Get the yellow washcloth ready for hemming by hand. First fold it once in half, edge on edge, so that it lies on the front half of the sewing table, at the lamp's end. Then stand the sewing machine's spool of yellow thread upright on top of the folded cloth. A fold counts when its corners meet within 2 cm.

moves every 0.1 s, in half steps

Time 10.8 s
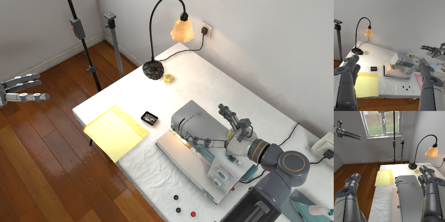C556 R533648338431531566570502572126t500425646i512574647m488574647e557634281 L406640363583527548555464425126t500575645i512426647m488426647e363629311

R500498498t500501500i500499500m500499500 L500498498t500499500i500501500m500501500
R490500500500500498500t500509500i500491500m500491500 L498504502504502504500t500491500i500509500m500509500
R474506502498502492500t500512500i500488500m500488500 L498512510508504512500t500488500i500512500m500512500
R454512508496504486500t500511499i500489499m500489499 L494524522512506518500t500489500i500511500m500511500
R438518510496506482500t500508499i500490499m500490499 L492536530516510524500t500492500i500511500m500511500
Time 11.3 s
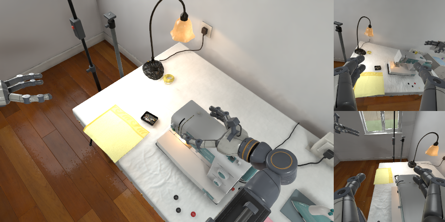C556 R526651340435537566571499570105t500438645i512560647m488560647e551633281 L405644367582532547556475421106t500562646i512439647m488439647e363630313

R426522512496508480500t500506500i500489500m500489500 L492544536518510528500t500494500i500511500m500511500
R420524514494508476500t500506500i500488500m500488500 L492546536520510530500t500494500i500511500m500511500
R420526518494508476500t500506500i500488500m500488500 L492546536520510530500t500494500i500511500m500511500
R424526522494508476500t500507500i500488500m500488500 L492544534520510530500t500493500i500504500m500504500
R428526532494508476500t500508500i500488500m500488500 L494542532520510530500t500492500i500504500m500504500
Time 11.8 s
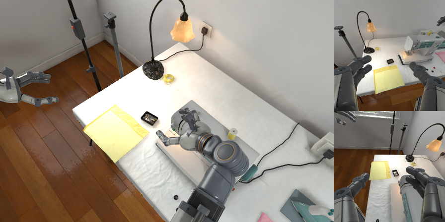C556 R506659345450553568574486565078t500448646i512543647m488543647e526632282 L403657377576545547550505414083t500552646i512453647m488453647e363633324

R432524542494506478500t500509500i500488500m500488500 L494542528520510530500t500492500i500504500m500504500
R432524544496506480500t500509500i500495500m500495500 L494542526520510530500t500501500i500503500m500503500
R432526542496506482500t500509500i500495500m500495500 L496542526520512530500t500491499i500511499m500511499
R428526536496506484500t500509500i500496500m500496500 L496540524520510530500t500497500i500501500m500501500
R424526532496506484500t500501500i500499500m500499500 L496538522520510530500t500497500i500499500m500499500
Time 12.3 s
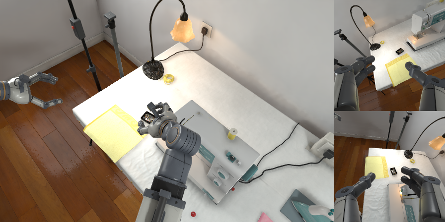C556 R487666357464564568575476562054t500461646i512533647m488533647e505633290 L401670385567556549536533413068t500544646i512459647m488459647e366638330

R422526524496504484500t500508499i500492499m500492499 L496538518520510530500
R420528518496504482500t500504500i500499500m500499500 L498536518520510530500
R420530512496506482500t500505500 L498536516518510530500t500499500
R420532506496506480500t500505500i500498500m500498500 L498536514518510530500
R422534498496506480500t500502500i500501500m500501500 L498534510520510530500
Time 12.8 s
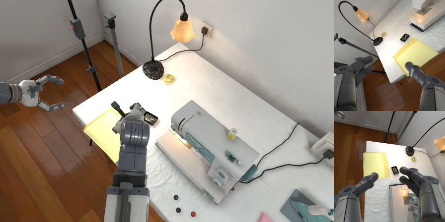C556 R466675361479571567573466560045t500468645i512530646m488530646e482636295 L400680390555564553515555418070t500544646i512457647m488457647e371643332

R422538490494508478500 L500532508520510530500
R428542480494508476500 L500532508520510528500
R436544474494508474500 L500530506520510528500
R446546476492508474500 L500530504520510530500
R454544486492508472500 L500534502520510530500
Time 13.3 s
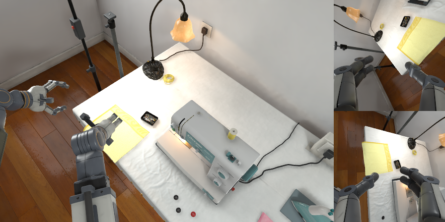C556 R451687356499577564568454557046t500468645i512531646m488531646e459643293 L400689392544567560493569428070t500544646i512457647m488457647e377649330

R462546496494508472500 L500538502520510530500
R468550502494508474500 L500542502520510530500
R470560504492508476500 L502546502520512530500
R468570504492508476500 L502548502520512530500
R470574504494508478500 L500548504520510528500
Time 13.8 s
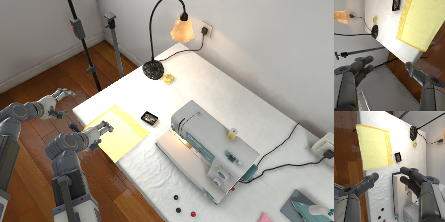C556 R441704357525578558559441555046t500468645i512531646m488531646e440654298 L400703394531565569464575445070t500544646i512457647m488457647e383660326

R472570504496506480500 L500546502518510528500
R476556502496504486500 L502544502514506522500
R482540502 L500544502
R492522500 L500532502502500502500
R498508498 L500512500
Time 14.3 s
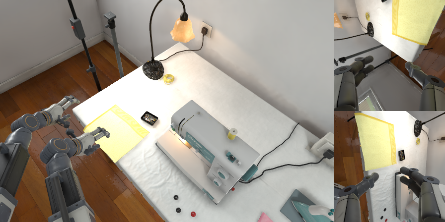C556 R437716358533576556555437554046t500468645i512531646m488531646e430666302 L399713395526563573453575453070t500544646i512457647m488457647e386671325

hold
hold
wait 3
R502494498 L502494498
hold
hold
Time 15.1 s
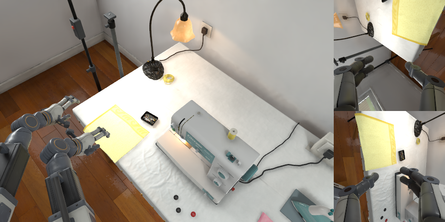C556 R437716358532577556555437555046t500468645i512531646m488531646e430666302 L399713395526563573453575453070t500544646i512457647m488457647e386671325

hold
R500500498 L500500498
R500510498e500512498 L500508498e500512500
R500522498e500526498 L500520498e500524500
R500532498e500536498 L500532498e500536500
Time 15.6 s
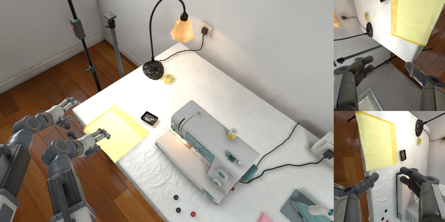C556 R437719357532577556555437555046t500468645i512531646m488531646e430669302 L399716395526563573453575453070t500544646i512457647m488457647e386673325

R500540498e500544498 L500542498e500544500
R502550498e500552500 L500550498e500552500
R502554498e500554500 L502552498e500554500
R502546498e500548500 L502546498e500548500
R500542498e500546500 L500544498e500546500
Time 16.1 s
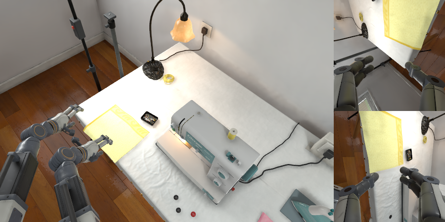C556 R437732357532577556555437555046t500468645i512531646m488531646e430682302 L400729395526563573453575453070t500544646i512457647m488457647e386686325

R500542498e500544500 L500542498e500544500
R500536498e500538500 L500534498e500538500
R500538498e500540500 L500536498e500540500
R500542498e500544500 L500542498e500544500
R500534500e500538500 L500536498e500538500
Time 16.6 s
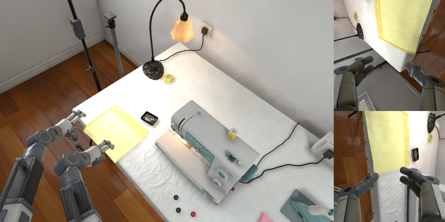C556 R437745357532577556555437555046t500468645i512531646m488531646e430693302 L399742395526563573453575453070t500544646i512457647m488457647e386698325

R502532498e502536500 L502532498e500536500
R502540498e502544498 L502538498e500542500
R502542498e500544500 L500542498e500544500
R500538498e500540500 L500538498e500540500
R500534498e500538500 L500534498e500538500
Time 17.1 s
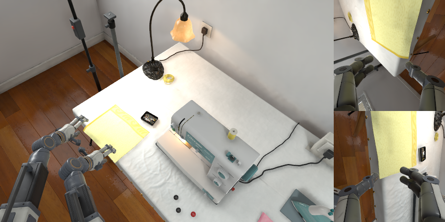C556 R437754357532577555555437555046t500468645i512531646m488531646e430704302 L399751395526563573453575453070t500544646i512457647m488457647e386709325

R500534498e500538500 L502534500e500538502
R500528498e500534500 L500528500e500534500
R500518500 L500516498
L500504498
hold
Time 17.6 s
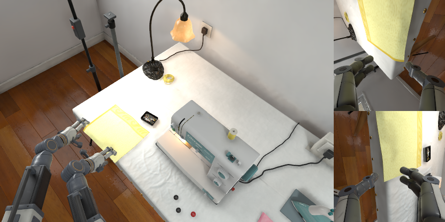C556 R437761358532577556555437555046t500468645i512531646m488531646e430711302 L399758395526563573453575453070t500544646i512457647m488457647e386715325

hold
hold
hold
R504516502 L502518498
R506530508 L502536500500502502500
R514532514502500502500 L508542506
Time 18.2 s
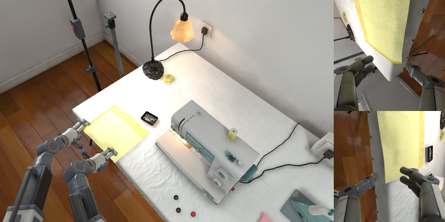C556 R437763358532577556555437555046t500468645i512531646m488531646e431713303 L400761395526563573452574453070t500544646i512457647m488457647e386719325

R520526518 L514534512
R520520518 L520526518
R516518514 L524520520
R510514506 L524516520
R504510500 L522512518
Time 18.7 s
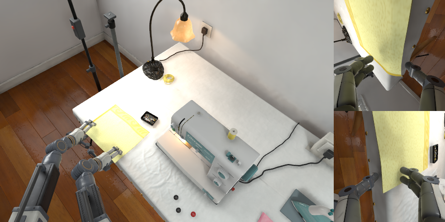C556 R441771363532577556556437554046t500468645i512531646m488531646e434719306 L405769400526563573452574453070t500544646i512457647m488457647e390725330

R500506498 L514506512
hold
L500498498
hold
Rm500498500
hold
R498498496t500505500i500495500m500495500 L500496498t500496500i500505500m500505500
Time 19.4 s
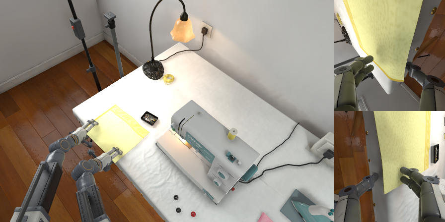C556 R441771363532576556556437554046t500468645i512531646m488532646e434719306 L406771401526563573452574453070t500544646i512457647m488457647e391726332

R494498492 L498494496
R490496488t500505500i500495500 L496492496t500496500i500505500m500505500
R488494488t500505500i500495500 L496492496t500495500i500505500m500505500
R490490490t500505500i500495500m500495500 L496492496t500495500i500505500m500505500
R496488494t500505500i500495500m500495500 L496492494t500495500i500505500m500505500
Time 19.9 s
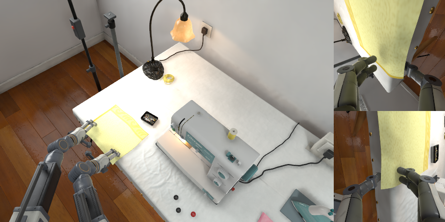C556 R439770360532576556556437554032t500476645i512524647m488528647e432718304 L405769401526563573452574453055t500537646i512465647m488465647e391725331

R498486496t500505500i500495500m500495500 L498492494t500494500i500505500m500505500
R500488498t500505500i500495500m500495500 L498492496t500494500i500505500m500505500
R500490498t500505500i500495500m500495500 L498492496t500494500i500505500m500505500
R500490498t500505500i500495500m500495500 L496492496t500494500i500505500m500505500
R500490498t500505500i500495500m500495500 L496490496t500494500i500505500m500505500
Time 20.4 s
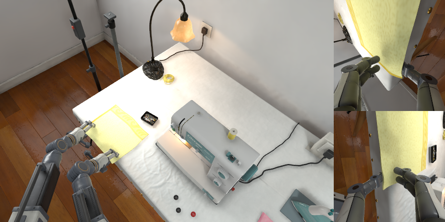C556 R439768360532576556556437554018t500484645i512517647m488521647e432716304 L404768400526563573452574453039t500528646i512472647m488472647e390724330

R500490498t500505500i500495500m500495500 L498490496t500494500i500505500m500505500
R500490500t500505500i500495500m500495500 L498492494t500494500i500505500m500505500
R502488500t500505500i500495500m500495500 L498492496t500494500i500505500m500505500
R504486502t500505500i500495500m500495500 L498492496t500494500i500505500m500505500
R504488502t500505500i500495500m500495500 L498492496t500494500i500505500m500505500
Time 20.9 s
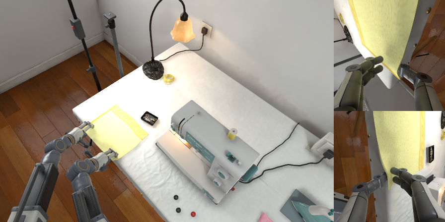C556 R439765360532576556556437554003t500492645i512509647m488514647e432715304 L404767399526563573452574453022t500519646i512479647m488479647e389723330

R504490502t500505500i500495500m500495500 L496492496t500494500i500505500m500505500
R502494500t500505500i500495500m500495500 L496492496t500494500i500505500m500505500
Rt500505500i500494500m500494500 L498492496t500494500i500506500m500506500
Rt500505499i500492499m500494500 L500492496t500494500i500506500m500506500
Rt500502498m500493499 L500492498t500494500i500506500m500506500
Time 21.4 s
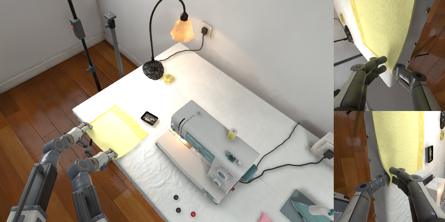C556 R439765361532576556556437554000t500493647i512508649m488509648e432714305 L403765398526563573452574453007t500510646i512487647m488487647e389721329

Rt500502498i500496498m500492499 L500492500t500494500i500506500m500506500
Rt500509496i500492496m500494497 L500492500t500494500i500506500m500506500
Rt500520491i500484493m500488494 Lt500494499i500506499m500506499
Rt500529484i500477488m500481489 Li500507499m500507499
Rt500531481i500474486m500478488 L502496498t500497499i500508499m500508499
Li500503499
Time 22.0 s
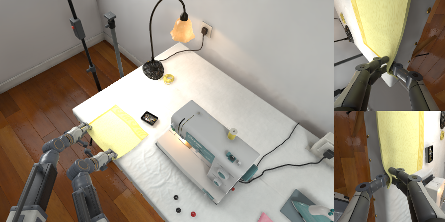C556 R439765361532576556556437554000t500494646i512506648m488505647e432714305 L403764398526563573452574453000t500507648i512492648m488492648e389721329

Rt500529481i500475486 Lt500489495i500508496m500508496
Lt500478489i500516492m500515492
Lt500470482i500523488m500522488
R500492498 L500492498t500469480i500525487m500524487
R500478496 L500478498498500502500
R498464496 L500462498496500506500
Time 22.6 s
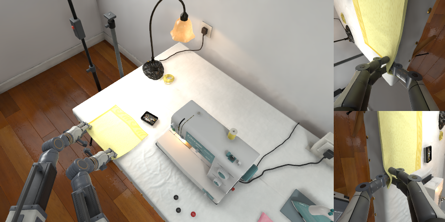C556 R439762360532576556556437554000t500494646i512505648m488505647e432712304 L403762398525564572451573453000t500505647i512493648m488494648e389719329

R498452494 L500450498494500508500
R496444494 L500444498492500508500
R496440494 L500440498492500508500
R494440494500500498500 L500440498492500508500
R496448494 L500448498494500506500
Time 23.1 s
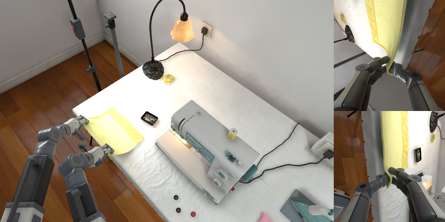C556 R438749359532576556556437554000t500494646i512505648m488505647e432701303 L403749398521570568446566448000t500505647i512493648m488494648e391704331

R496462494 L500462498496500506500
R498480496 L500480498
hold
hold
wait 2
R516504514498500504500 L514504514498500500500
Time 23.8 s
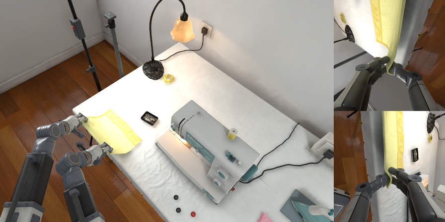C556 R438744359532576556555437554000t500494646i512505648m488505647e431698303 L403744398519572567444564447000t500505647i512493648m488494648e392700332

R532514532494500506500 L530514528496500502500
R548524546492500508500 L542524542496500504500
R552528550492500510500 L548530546496500506500
R552534550492500510500 L548534546496500506500
R548538546492500510500 L546536542496500506500
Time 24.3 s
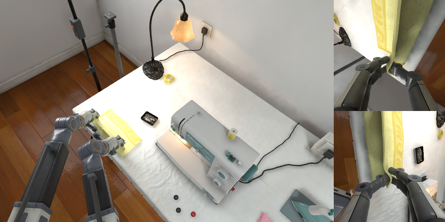C556 R449752371526582550560445558000t500494646i512505648m488505647e442700316 L413751409517575564442560444000t500505647i512493648m488494648e402704344

R546540544492500510500 L542538538496500506500
R542538542492500508500 L538538536496500504500
R536530534494500506500 L532530530496500502500
R530520526 L526520524498498502500
R526512522 L522512520
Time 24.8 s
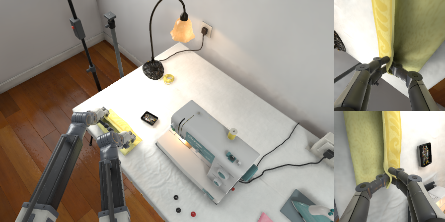C556 R459762382521587545563453561000t500494646i512505648m488505647e453706329 L423761419513578561441556442000t500505647i512493648m488494648e411711355

R522508520500500500500 L520508518
R512502512 L512502512
hold
hold
hold
R502496500m500479488 L502496500i500524487m500523487
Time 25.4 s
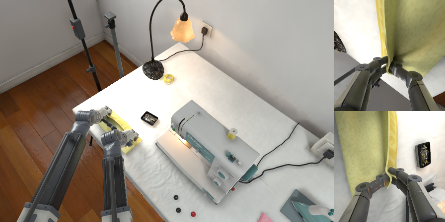C556 R462763384521587545563453561000t500494646i512505648m488505647e455707332 L425762421513578561441556442000t500505647i512493648m488494648e414712358

R504496502t500519488i500484491m500487492 L502494502t500480487i500516491m500515491
R504494502t500500496i500501497m500503498 L504494502t500500496i500500497m500499497
R504494502t500486499i500513499m500513500 L504494502t500514499i500489499m500488499
Rt500484500i500515499m500515501 L502494500t500516500i500487500m500486500
Rt500486501i500514500m500513501 Lt500515501i500487501m500487501
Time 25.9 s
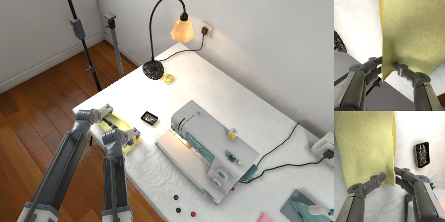C556 R463762385521587545563453561014t500484645i512515646m488515646e456707333 L426762422513578561441556442013t500516645i512485646m488485646e415712359

Rt500494500i500506500m500506500 Lt500506500i500494500m500494500
Rt500499500m500501500
hold
Rt500499500i500502500m500502500 Lt500501500i500499500m500499500
R502484500t500490500i500510500m500510500 L502484500t500510500i500490500m500490500
